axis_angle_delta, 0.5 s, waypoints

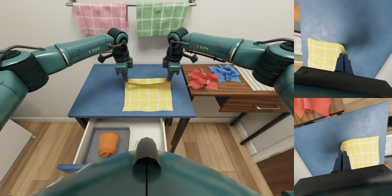R 604 -116 269, 12 1 -99, -99 0 -12, 2. L 601 108 268, 10 -1 -99, 99 0 10, 2. Base. Head 0 48. Camera 108 0 666, 67 0 -74, 0 -100 0

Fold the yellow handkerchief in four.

right position: -4.5 -0.4 -1.1; rotation: -0.03 1.00 0.00 8.0; gripper: 0.5
left position: -4.5 0.0 -1.2; rotation: 0.00 1.00 -0.01 8.0; gripper: 0.2
base: 0.0 0.0 0.0
head: 0.0 -0.1
